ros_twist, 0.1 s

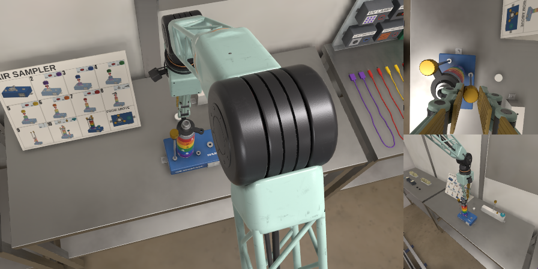R 858 11 1138, 0 0 -100, 100 -8 0, 26. Base. Camera 318 148 2151, 39 -15 -91, -25 -97 5

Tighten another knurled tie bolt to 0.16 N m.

twist: {linear: {x: 0.000, y: 0.000, z: 0.000}, angular: {x: 0.00, y: 0.00, z: -1.25}}
gripper: {position: 0.012}
cmd_vel: {linear: {x: 0.000, y: 0.000}, angular: {z: 0.00}}
